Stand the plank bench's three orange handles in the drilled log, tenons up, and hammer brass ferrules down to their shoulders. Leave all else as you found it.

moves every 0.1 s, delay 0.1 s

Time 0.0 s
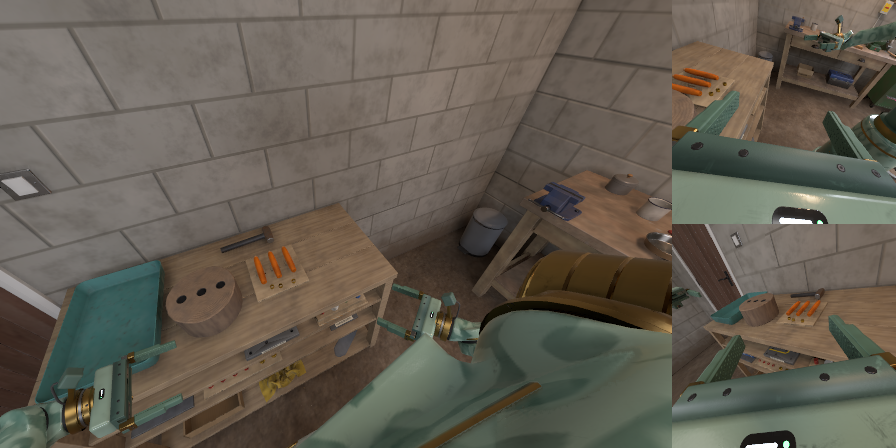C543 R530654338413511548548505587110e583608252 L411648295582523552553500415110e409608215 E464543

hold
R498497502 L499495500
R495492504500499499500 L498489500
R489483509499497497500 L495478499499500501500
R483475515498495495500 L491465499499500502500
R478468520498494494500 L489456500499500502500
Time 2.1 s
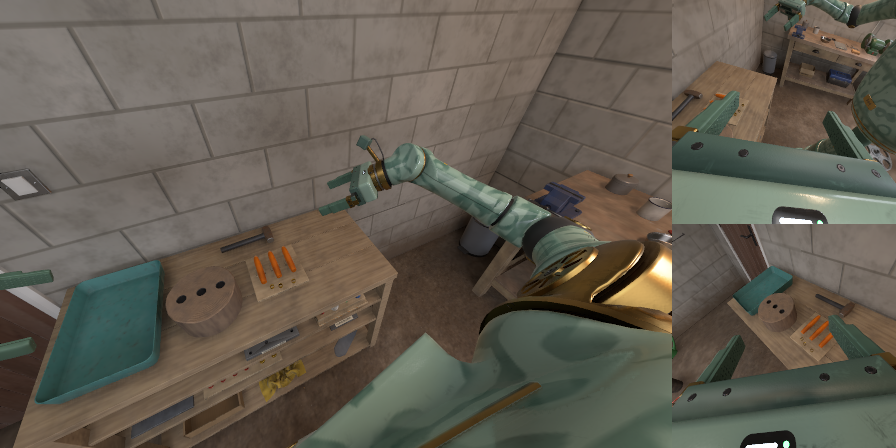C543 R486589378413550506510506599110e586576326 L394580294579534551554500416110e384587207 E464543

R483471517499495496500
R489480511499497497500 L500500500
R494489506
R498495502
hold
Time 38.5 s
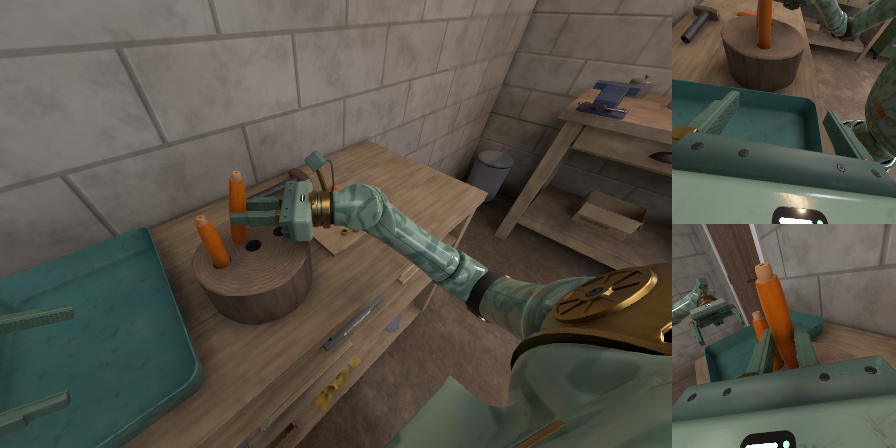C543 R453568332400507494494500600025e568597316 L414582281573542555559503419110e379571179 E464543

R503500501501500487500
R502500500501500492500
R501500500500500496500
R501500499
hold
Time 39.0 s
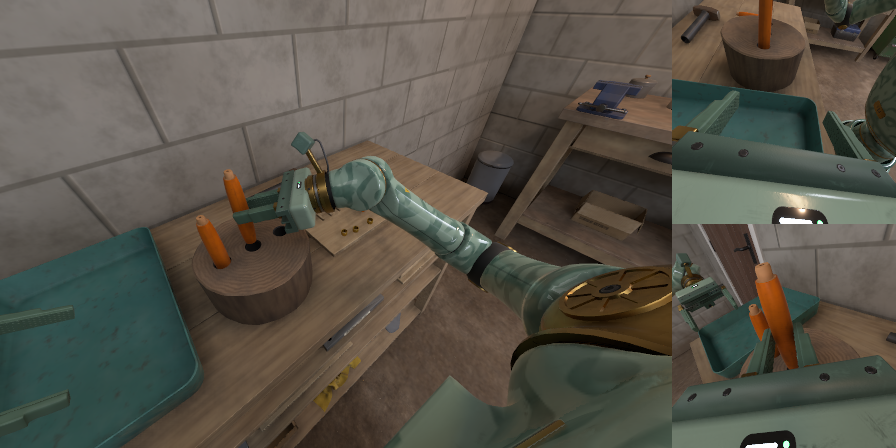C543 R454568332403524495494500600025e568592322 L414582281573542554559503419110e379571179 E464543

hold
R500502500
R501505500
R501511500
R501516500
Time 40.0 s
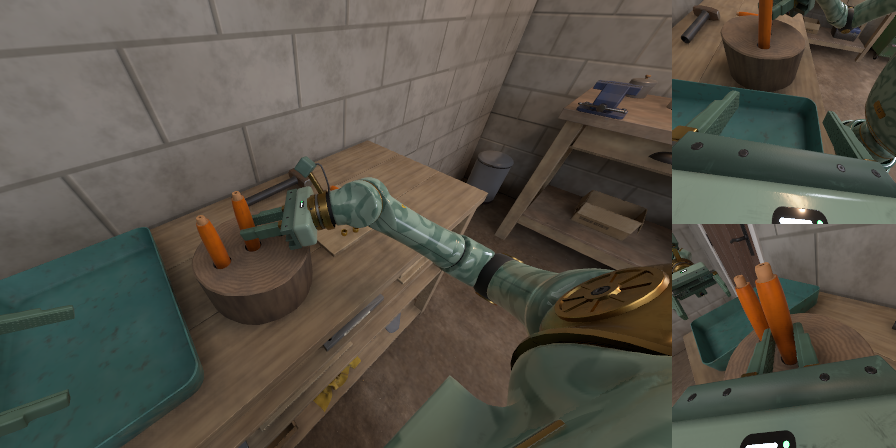C543 R454580332403524494494500600025e571596316 L414582281573542554559503419110e379571179 E464543

R500505500
R500502499
hold
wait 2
R500500500500500500506
hold
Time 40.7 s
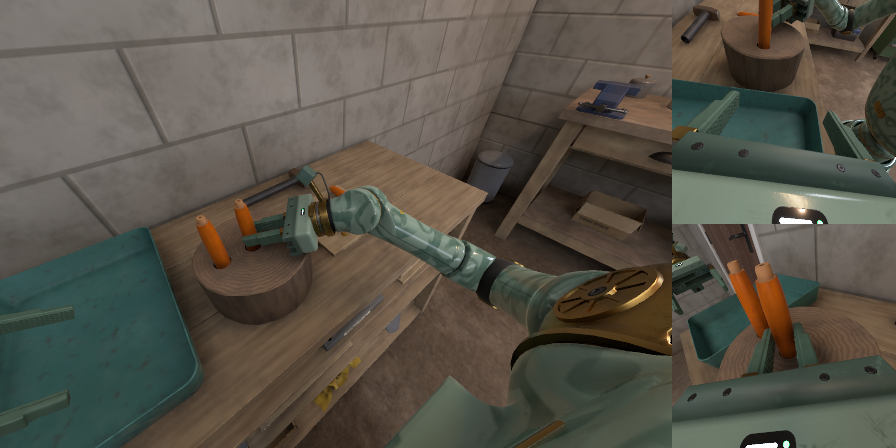C543 R454582332403524494494500600025e572596316 L414582281573542555559503419110e379571180 E464543

R501500500500500500512
hold
hold
hold
R503496500501500500507
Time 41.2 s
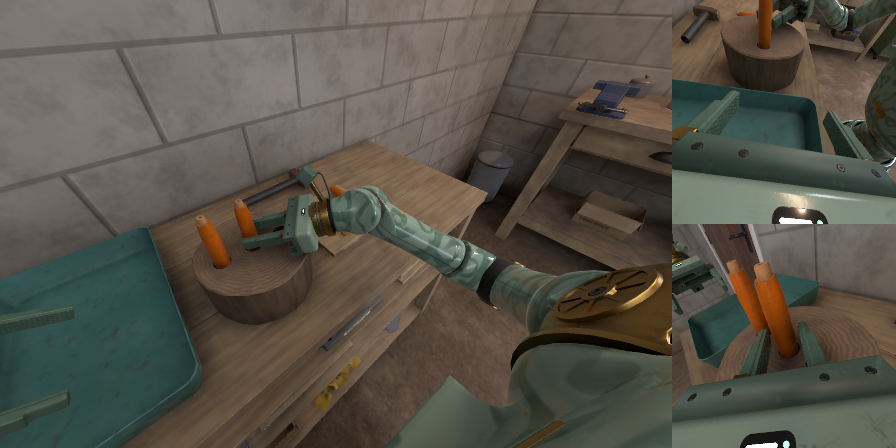C543 R454582332403524494494500600037e572596316 L414582281573542554559503419110e379571180 E464543

R508491500
R515487502500500499500
R520484506498501498500
R522484515497502497500
R521488528495504494500
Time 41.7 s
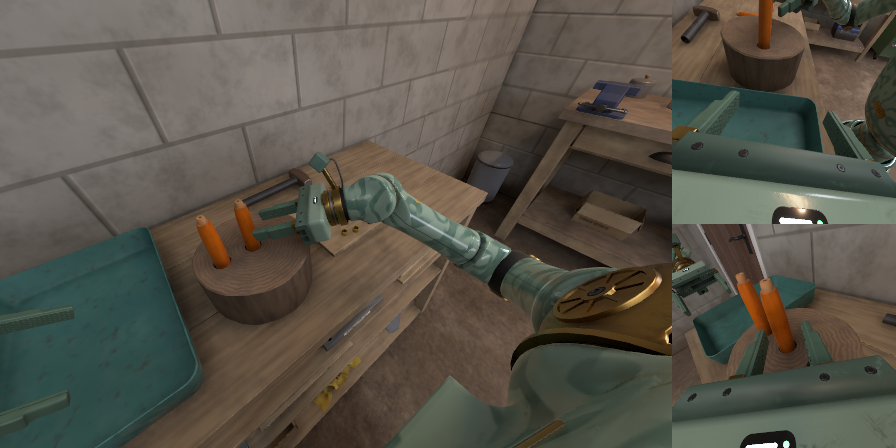C543 R462576336404526496496501600044e578591318 L414582281573542555559503419110e379571180 E464543

R520493539493506490500
R518497546492507488500
R515500547492508487500
R512502546492509486500
R511503543493509485504
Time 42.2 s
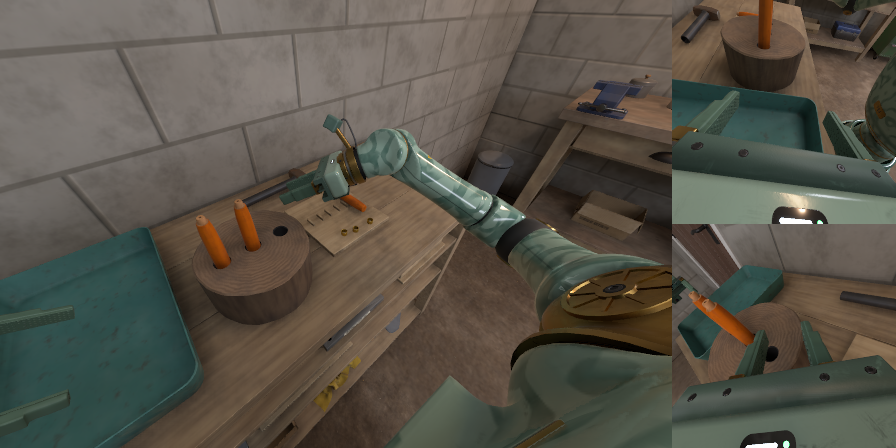C543 R471574359411546502510515598044e578578327 L414582281573542555559503419110e379571179 E464543

R511505541494510485500
R511507538495510486500
R511509536495510486500
R510510533495510485500
R511511531496510485500
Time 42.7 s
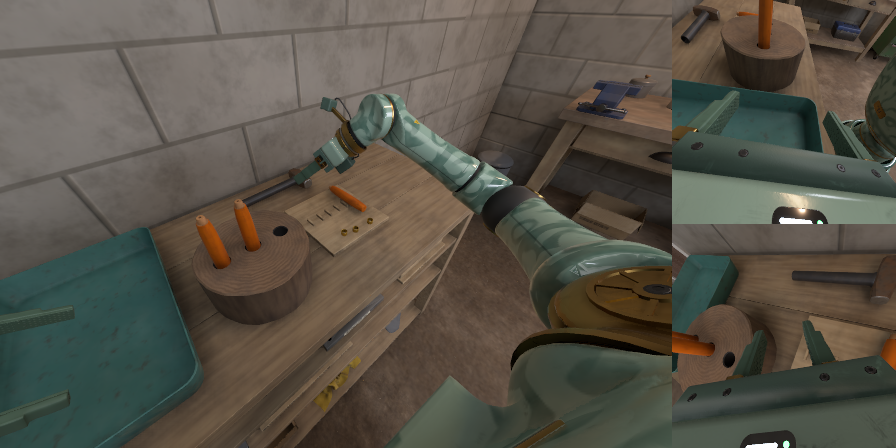C543 R476579379428569510532520593048e571567335 L414582281573542555559503419110e379571179 E464543

R512513530497511485500
R513514529497511486500
R514515527497511486500
R517517526497511485500
R519518523497511486500
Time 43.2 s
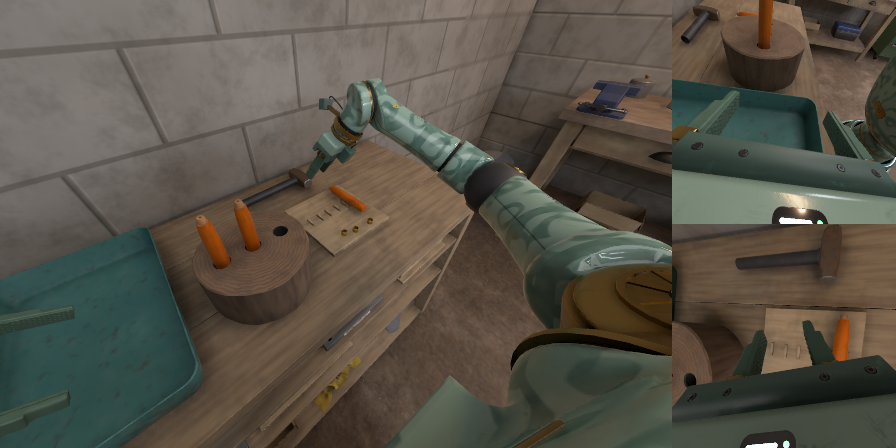C543 R483587394452586516554514583048e562560340 L414582281573542555559503419110e379571179 E464543

R521520523498512486500
R522521522499512486500
R523520519499511487500
R520517515499509489500
R514511510499506493500
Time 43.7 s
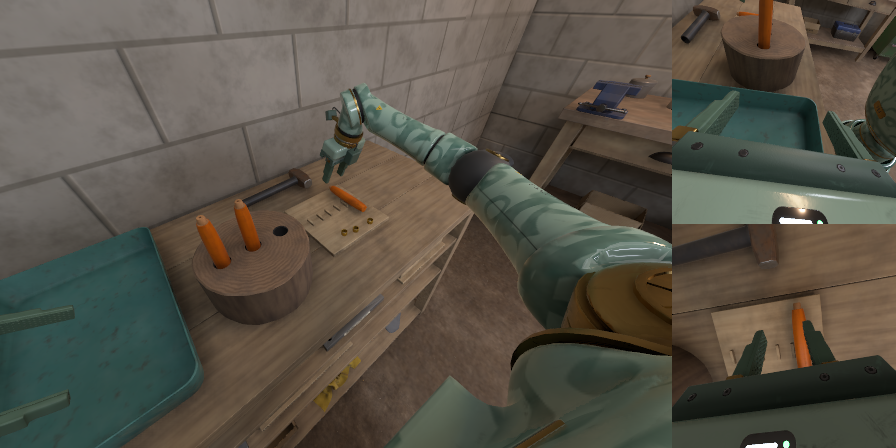C543 R494598405477595520571502570048e555556341 L414582281573542555559503419110e379571179 E464543

R508506505500504496500
R503502501
R501500500
hold
hold
R499504501
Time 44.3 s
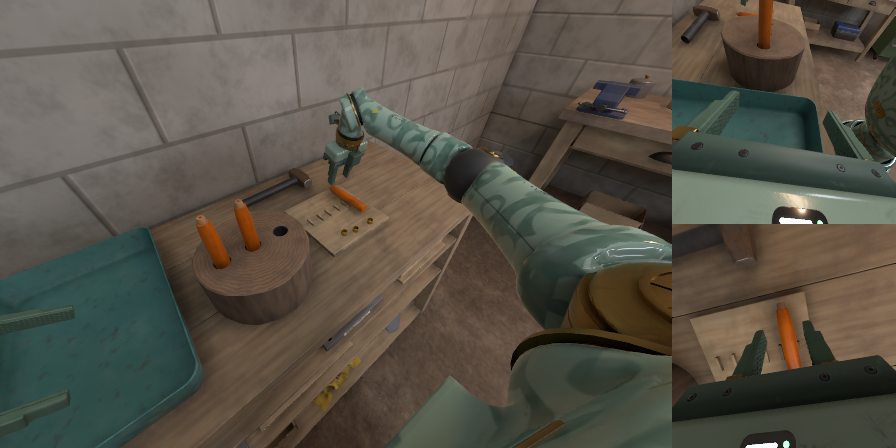C543 R496599407481596520574500568048e554556341 L414582281573542554559503419110e379571179 E464543

R498509502
R497516503
R497521504500501500500
R496522504
R496519504500500500500
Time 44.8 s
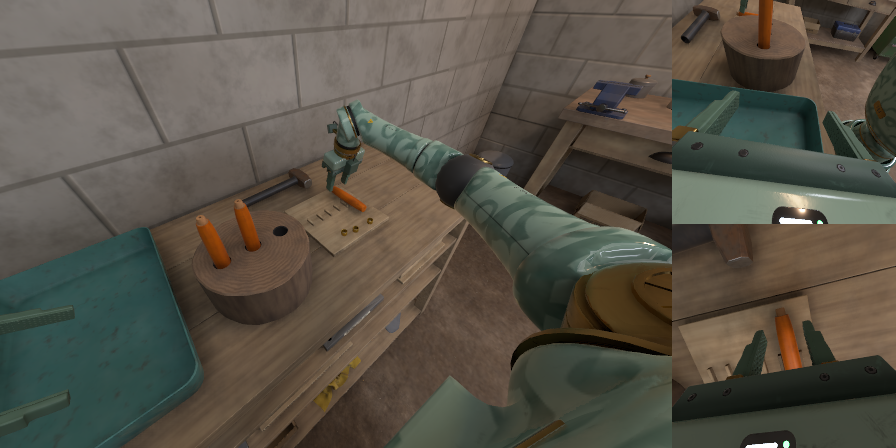C543 R494609409482596520574500567048e550560341 L414582281573542554559503419110e379571179 E464543

R497513502
R499508501
hold
R500500500
hold
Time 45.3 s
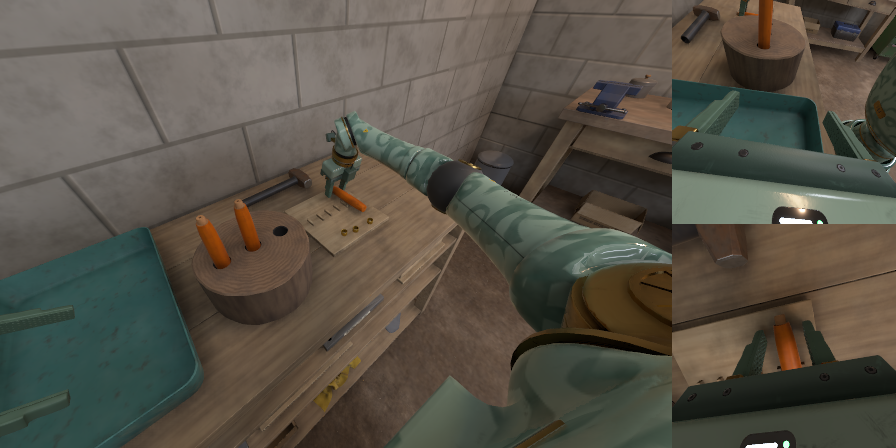C543 R493613410482596520574500567048e547561341 L414582281573542555559503419110e379571179 E464543

R500499500500500500466
hold
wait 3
R500499500500500500492
R500498499
R501494499
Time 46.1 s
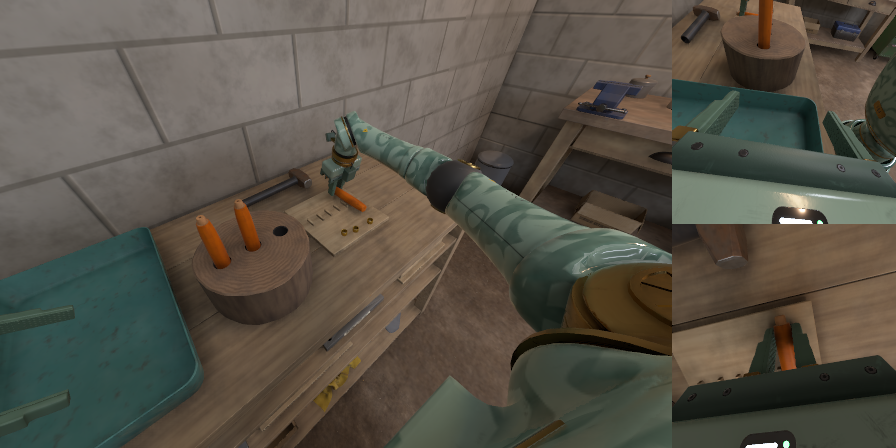C543 R493613410482596520574500567022e547561341 L414582281573542554559503419110e379571179 E464543

R502489498
R502484497
R502484497
R502487498
R501492499
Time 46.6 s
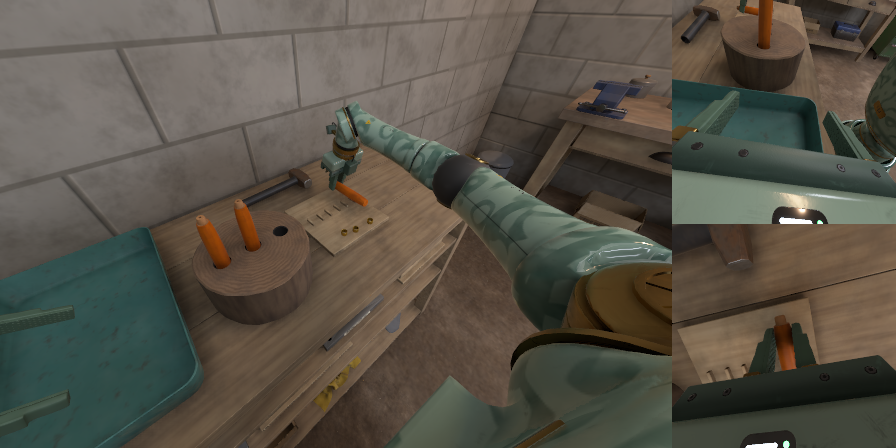C543 R494606409482596520574500567022e550558341 L414582281573542554559503419110e379571179 E464543

hold
hold
hold
R498495498501499502500e503505499
R496490497502497505500
R492483495504495508500
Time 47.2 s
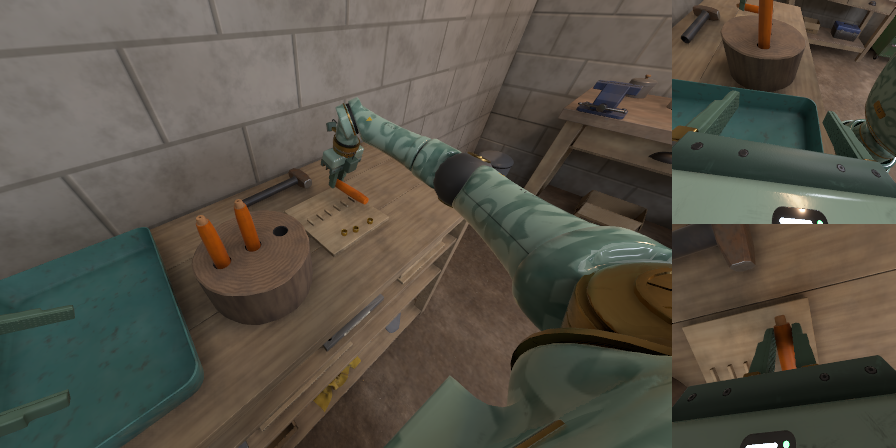C543 R493604408479596521573501568022e552559341 L414582281573542554559503419110e379571179 E464543

R489476493506494512500
R487471490507492514500
R487470489507491515500
R486470488507491515500
R487470487507492515500
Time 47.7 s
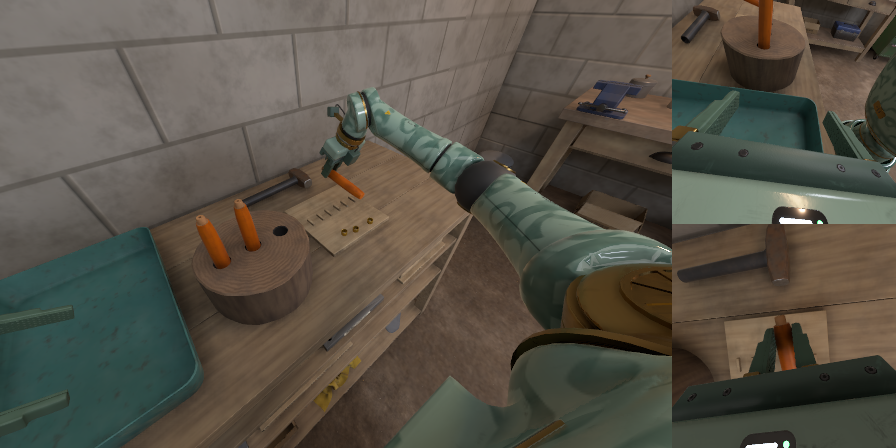C543 R487591404455585527562508578022e563562339 L414581281573542554559503419110e379571179 E464543

R487470486507491516500
R488471485507491516500
R489472484506492515500
R489472482506492516500
R489472480507491516500
